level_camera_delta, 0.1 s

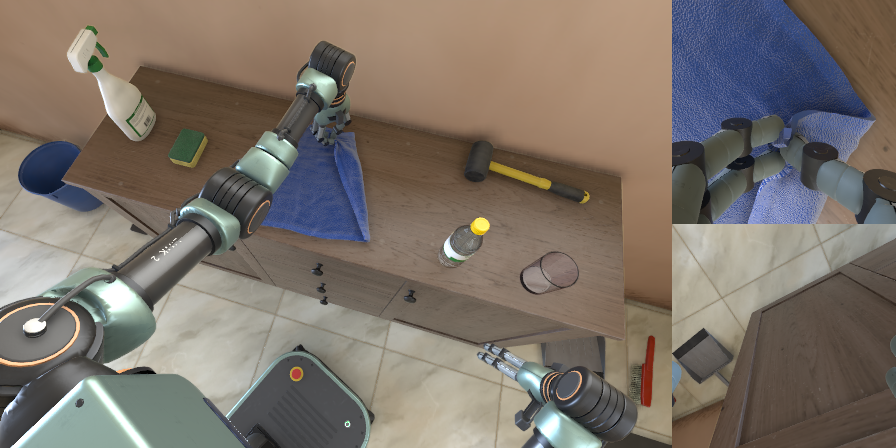R 361 763 -17, 6 99 11, -76 -3 65, 126, tips 0 -75 146, 12 74 147, -12 74 147. L -17 719 543, -3 100 7, 87 -1 50, 0, tips 0 6 143, 12 -8 145, -12 -7 144. Camera 782, -1 92 39, 100 1 0

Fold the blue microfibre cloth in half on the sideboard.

R500500500 L494495504506516502500t500484491i500514494m500513494
